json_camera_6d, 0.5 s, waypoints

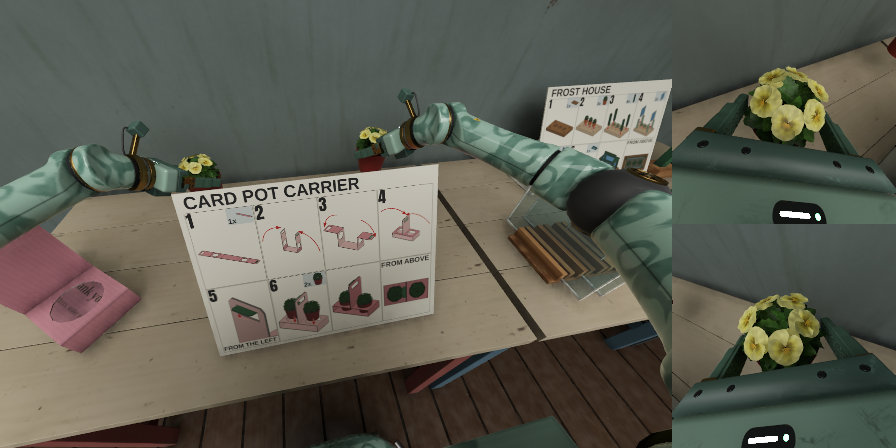R 99 -211 659, -58 -3 82, 71 -52 48, 97. L -338 -119 598, 39 -13 91, 88 35 -33, 95. Base. Head -11 47. Camera 1291, 0 -68 -73
{"right": {"position": [0.099, -0.211, 0.659], "rotation": [-0.406, -0.856, -0.322, 0.710, -0.516, 0.479], "gripper": 0.097}, "left": {"position": [-0.338, -0.119, 0.598], "rotation": [0.275, -0.927, -0.254, 0.877, 0.350, -0.330], "gripper": 0.095}, "base": [0.000, 0.000, 0.000], "head": [-0.200, 0.819]}

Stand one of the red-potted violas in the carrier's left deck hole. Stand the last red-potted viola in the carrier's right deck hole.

{"right": {"position": [0.027, -0.235, 0.496], "rotation": [-0.511, -0.752, -0.416, 0.462, -0.648, 0.605], "gripper": 0.095}, "left": {"position": [-0.277, -0.204, 0.535], "rotation": [0.451, -0.818, -0.356, 0.618, 0.574, -0.537], "gripper": 0.092}, "base": [0.000, 0.000, 0.000], "head": [-0.199, 0.819]}
